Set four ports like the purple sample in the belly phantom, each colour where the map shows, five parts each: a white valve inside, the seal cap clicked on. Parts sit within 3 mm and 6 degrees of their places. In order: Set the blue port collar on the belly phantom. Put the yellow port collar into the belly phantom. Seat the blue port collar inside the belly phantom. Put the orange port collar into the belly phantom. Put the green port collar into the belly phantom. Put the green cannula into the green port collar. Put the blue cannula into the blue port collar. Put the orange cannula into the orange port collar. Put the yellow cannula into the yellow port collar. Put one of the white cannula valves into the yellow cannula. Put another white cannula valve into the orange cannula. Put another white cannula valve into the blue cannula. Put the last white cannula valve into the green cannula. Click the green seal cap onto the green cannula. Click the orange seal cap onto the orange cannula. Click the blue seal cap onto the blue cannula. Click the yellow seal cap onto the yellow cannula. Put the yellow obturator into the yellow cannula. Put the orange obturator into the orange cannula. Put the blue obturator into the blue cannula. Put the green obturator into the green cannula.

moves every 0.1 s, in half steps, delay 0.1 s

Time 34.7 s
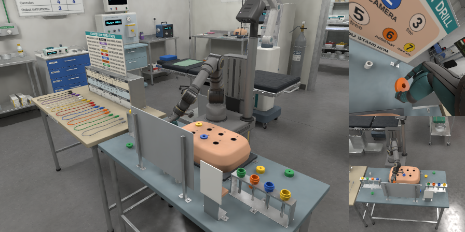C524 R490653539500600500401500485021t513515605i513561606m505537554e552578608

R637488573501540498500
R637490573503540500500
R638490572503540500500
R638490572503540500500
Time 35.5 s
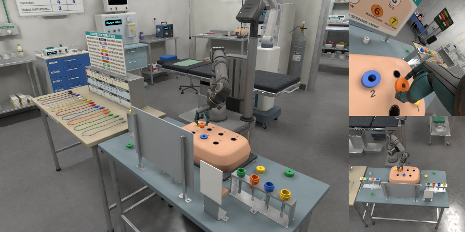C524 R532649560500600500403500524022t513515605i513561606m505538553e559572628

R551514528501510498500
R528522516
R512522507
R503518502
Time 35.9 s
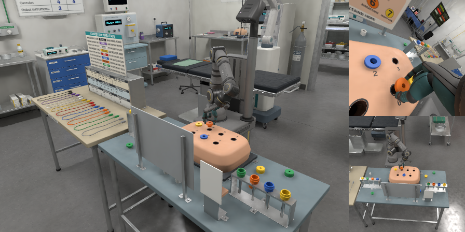C524 R541651564500600500405500530022t513515605i513561606m505538553e560572630

hold
R497506500
hold
hold
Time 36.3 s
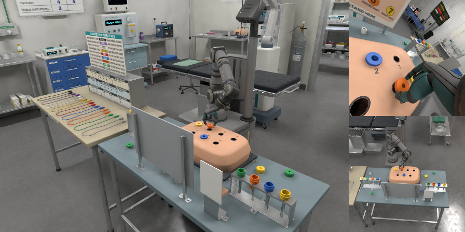C524 R541653564500600500405500530022t513515605i513561606m505538553e560572629

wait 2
R497502500
R494504501
R494508501
R494510501
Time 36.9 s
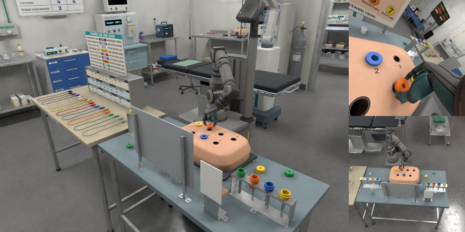C524 R541654564501600500405500530022t513515605i513561606m505538553e560572629

R494512501
R494512501
R497512500
R497512500
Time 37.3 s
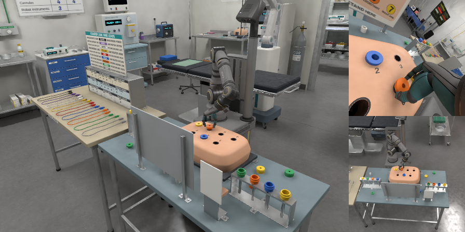C524 R540656564501600500405500530022t513515605i513561606m505538553e560572629

R499514502
R497514500
R497512500
R498512499
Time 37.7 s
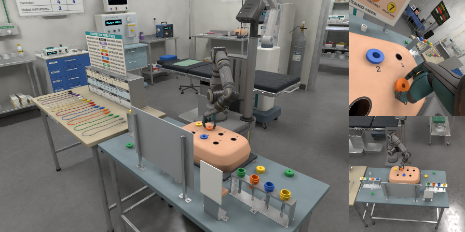C524 R540658565501600500405500530022t513515605i513561606m505538553e560572627

R498510499
hold
R497500500
hold
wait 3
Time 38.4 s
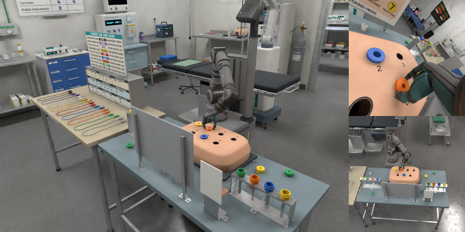C524 R540659564500600500405500530022t513515605i513561606m505538553e561572627

hold
R500498500t502511499i501490498
Rt500505499i500495499
Rt499500500i500501500
R499496502t499499500
R497488500t500498500i500501500
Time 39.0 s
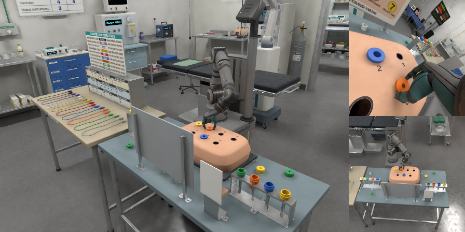C524 R540659564500600500405500530023t513514605i513562606m505538553e561572627

R494476501t500498500i500502500
R487458501t500496500i500504500
R470446503t500492500i500510500m500499504
R433446503t500493500i500509500m500500505
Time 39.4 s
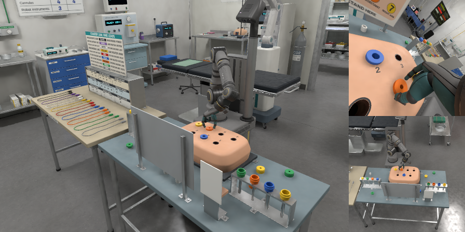C524 R540656564501600500405500530027t512511605i513564606m505538553e560572628

R396454506t500496500m500500505
R369468506m500500505
R354476507m500500504
R350482509m500500503
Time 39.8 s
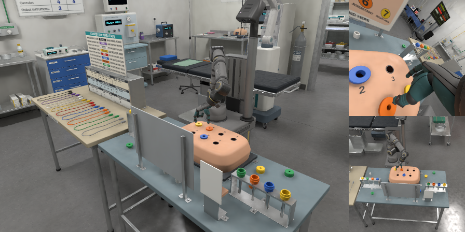C524 R528648565501600500405501530037t512505605i513573606m505537559e558572632

R345484508500500503500
R347488509
R345488508
R345488508
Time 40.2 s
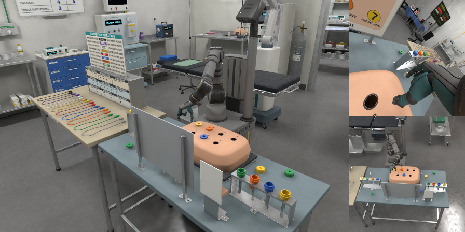C524 R505646566501600500405501530037t512505605i513573606m505537562e557572630

R344488510
R345488508
R345488508
R345488508
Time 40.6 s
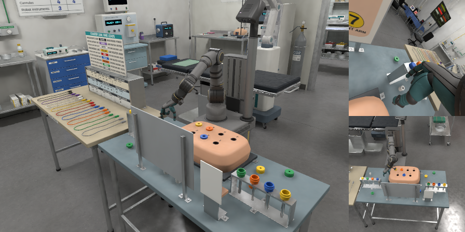C524 R482644568501600501405501530037t512505605i513573606m505537562e553573622

R345488508
R345490508
R346494506
R346506506
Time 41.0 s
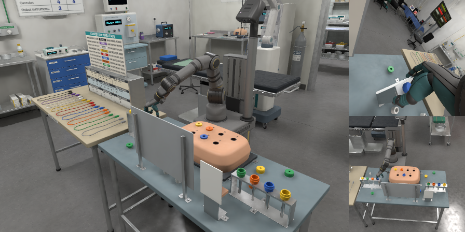C524 R459642570501600501405501531037t512505605i513573606m505537562e545578611

R352524506
R366554506
R386584503
R420614504
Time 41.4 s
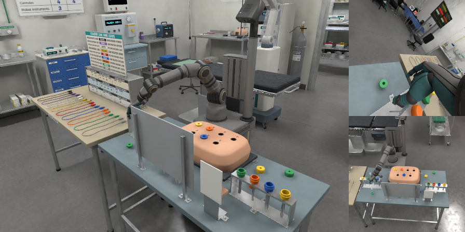C524 R436644571501600501405500531037t512505605i513573606m505537562e530589603

R452634502
R477638501
R493632500
R498608499
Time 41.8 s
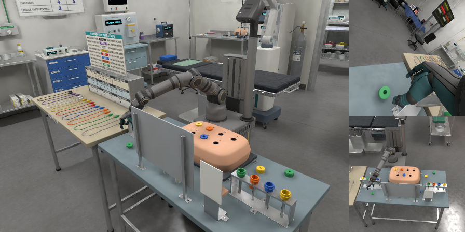C524 R426662572501600501405500530037t512505605i513573606m505537562e521599599

R500584500
R500558500
R499540502
R500526500
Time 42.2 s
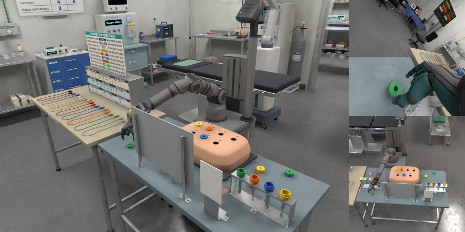C524 R426677572500600501405500530037t512505605i513573606m505537562e519604596

R500516500
R500508500
hold
hold
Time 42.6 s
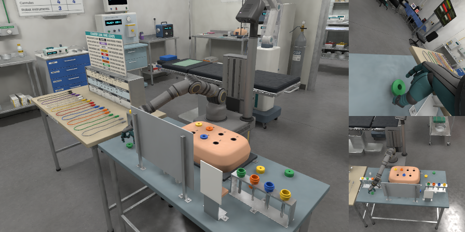C524 R426681572500600500405500530037t512505605i513573606m505537562e519605595

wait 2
R500512500t500503500i500496500
R500520500
R500526500t500503500
R500522500t500503500i500496500
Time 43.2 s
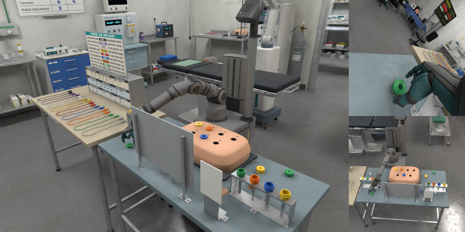C524 R426682572500600500405500530034t512507605i513570606m505537562e519606595

R500516500t500503500i500496500
Rt500503500i500495500
Rt500504500i500495500
R499500502t500504500i500494500
